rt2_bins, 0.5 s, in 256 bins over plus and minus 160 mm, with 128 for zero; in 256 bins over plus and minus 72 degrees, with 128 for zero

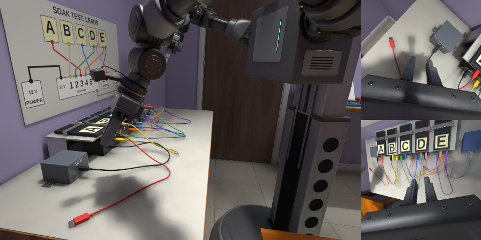R 504 -234 305, 39 29 -87, 0 -95 -31, 17. L 655 294 132, 49 12 -87, 24 -97 0, 25. Base. Camera 515 772 321, -8 -95 -29, -100 8 2

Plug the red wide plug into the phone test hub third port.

0 128 128 128 128 128 128 215 128 197 89 128 128 160 197 128 128 128
